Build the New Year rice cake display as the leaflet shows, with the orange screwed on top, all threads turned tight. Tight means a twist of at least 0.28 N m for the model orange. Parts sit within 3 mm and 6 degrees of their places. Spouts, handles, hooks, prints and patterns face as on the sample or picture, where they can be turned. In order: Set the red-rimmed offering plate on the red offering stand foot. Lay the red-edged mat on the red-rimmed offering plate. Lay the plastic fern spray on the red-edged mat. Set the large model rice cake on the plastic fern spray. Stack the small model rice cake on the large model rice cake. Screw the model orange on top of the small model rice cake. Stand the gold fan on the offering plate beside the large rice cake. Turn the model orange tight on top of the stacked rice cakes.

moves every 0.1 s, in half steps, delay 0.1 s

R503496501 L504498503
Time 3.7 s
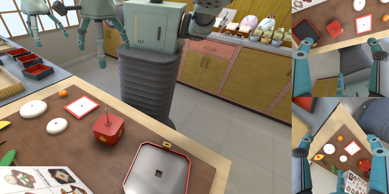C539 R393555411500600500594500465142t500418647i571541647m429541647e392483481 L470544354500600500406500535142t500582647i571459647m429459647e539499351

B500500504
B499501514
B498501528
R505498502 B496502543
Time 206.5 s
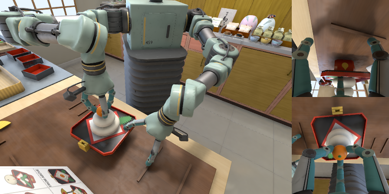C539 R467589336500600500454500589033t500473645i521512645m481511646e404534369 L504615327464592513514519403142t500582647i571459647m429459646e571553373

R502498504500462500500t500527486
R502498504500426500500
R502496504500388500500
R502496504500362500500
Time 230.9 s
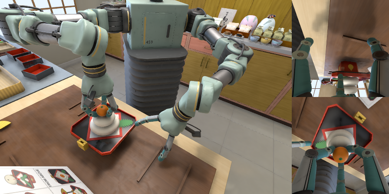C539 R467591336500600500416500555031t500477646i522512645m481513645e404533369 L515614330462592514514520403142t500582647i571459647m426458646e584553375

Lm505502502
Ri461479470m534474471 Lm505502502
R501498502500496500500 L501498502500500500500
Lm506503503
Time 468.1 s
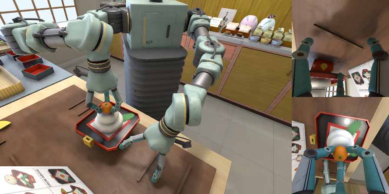C539 R469589340500600500575500566033t500475645i520513645m478512646e406541368 L504616313463593504538519410142t500582647i571459647m430459647e558552374

R501502502501408502500 L503494505
R501502502501398502500 L503494505m493494496
R501502502501390502500
R501502502500384500500i463475471m540480469 Lm495496496
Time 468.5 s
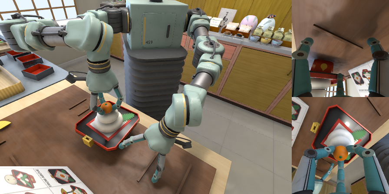C539 R469589340500600500537500593033t500476645i522512645m480514646e406539368 L504616313463593504538519409142t500582647i571459647m428457646e558552374

R498502501500378500500
R498500501500376500500t500532481i459479471m536476470 Lm497497497
R497500499500378500500 Lm497498498
R499502498499392498500 Lm498499499
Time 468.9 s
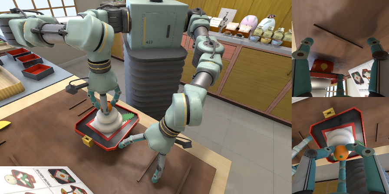C539 R469589340500600500473499596033t500476645i525509645m484517645e406535368 L504616313463593504538519409142t500582647i571459647m426456644e557551374

R499502498499412498500i458480470m535474470 Lm499499500
R502502499499442498500 Lm499499500
Ri458481470m534474470 Lm500499500
Lm500499500
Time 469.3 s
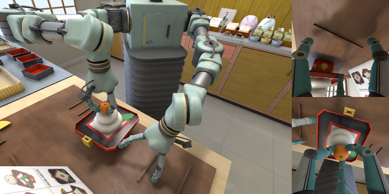C539 R469589340500600500428500570033t500476645i525510645m483516645e405533369 L504615313463593504538519409142t500582647i571459647m426457645e557551374

Lm501500501
Ri458481470m535473470
Lm501500501
Lm501500501
Rt501532481i457482470m534472470
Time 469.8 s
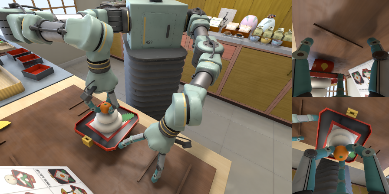C539 R469589340500600500425500566033t500476645i524510645m482516645e405532369 L504615313463593504538519409142t500582647i571459647m428458646e557551374

L503498503m501500500
R500502500 Lm502500500
Lm501501500
Rt501532481i457482469m535472469
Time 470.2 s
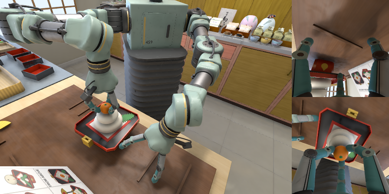C539 R469589340500600500425500566033t500476645i523511645m482515645e405532368 L504616313463593504538519409142t500582647i571459647m429458647e557551374

hold
hold
R501500502t501519491i474488486m522483486 L503488503
R502498504t500502499i497498499m503498499 L505478502
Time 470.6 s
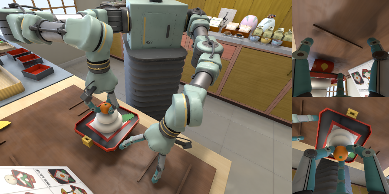C539 R469589339500600500425500566033t500476645i523511645m481515645e405532369 L504616312463593504538519409142t500582647i571459647m429459647e557551374

Rt500499500i501500500m500501500 L502466504
R502496504t500498500i502501500m499501500 L495462509
Rt500497500i502501500m498501500 L480466514498502501500
Rt500494500i504503500m494502500 L466476516
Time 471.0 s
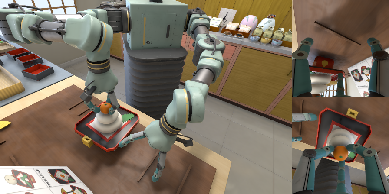C539 R469589339500600500425500566039t500473645i526512646m479517646e405532369 L504611312463593504538519409142t500582647i571459647m429459647e557549373

Rt500493500i504504500m491502500 L450488521
Rt500496501i503504501m493501501 L437496525500504500500
Rt500498501m496499501 L434504528
R502496504498496501500 L436508529
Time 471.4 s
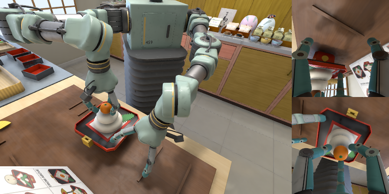C539 R469589340500600500425500566051t500467646i529516646m471518647e405532369 L495609315463593504536518409142t500582647i571459647m429459647e554548374

R502496504498472501500m500499500 L448512526
R502496504498444501500 L460512523
R503496503501408502500 L476510515
R502496504501384502500 L490504511
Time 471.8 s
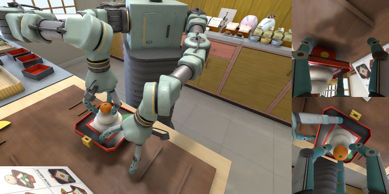C539 R469589340500600499415500552052t500466646i530517647m471517647e405532369 L486612318463593505536519408142t500582647i571459647m429459647e546549375

R501496502501368502500
R501496502500366500500
R502496504500382500500
R502498504500406500500
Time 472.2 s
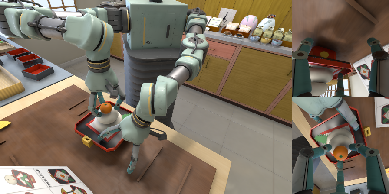C539 R469589340500600500401500484052t500466646i530517647m471517647e405529369 L485612318463593504536519408142t500582647i571459647m429459647e544550376

R502496504500442500500
R501498502500470500500
hold
hold
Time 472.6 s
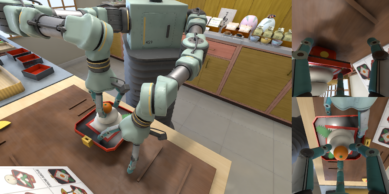C539 R469589340500600500412500452052t500466646i530517647m471517647e405527369 L485612318463593504536519408142t500582647i571459647m429459647e544550376

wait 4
L504496509
hold
hold
R503496503
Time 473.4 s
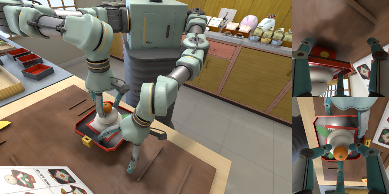C539 R469589340500600500412500452052t500466646i530517647m471517647e405527369 L486612318463593504536519408142t500582647i571459647m429459647e545550376

hold
hold
Rt500505500i495498500m505497500
R501496502
Rt500505500i495498500m505497500
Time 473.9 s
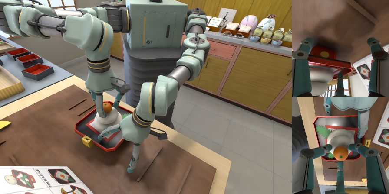C539 R469589340500600500412500452048t500469646i528516647m473516647e405527369 L486612318463593504536519408142t500582647i571459647m429459647e545550375

Rt500505500i495497500m505497500
R501498502t500505500i496497500m505497500 L502500508
Rt500505500i496497500m501499500 L502506508
Rt500506498i492495497m509495496 L503508507
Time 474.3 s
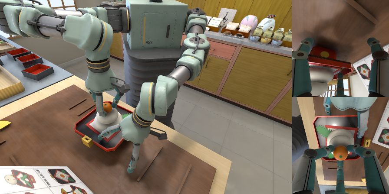C539 R469589340500600500412500452038t500474647i524514647m477514647e405527369 L485612318463593504536519408142t500582647i571459647m429459647e545550375

Rt500519491i475486486m526485485 L503510505
Rt500531482i463478472m538478471 L503506505
Rt500533479i460477467m541476466 L501504506
Ri461477468m541477467 L503500507
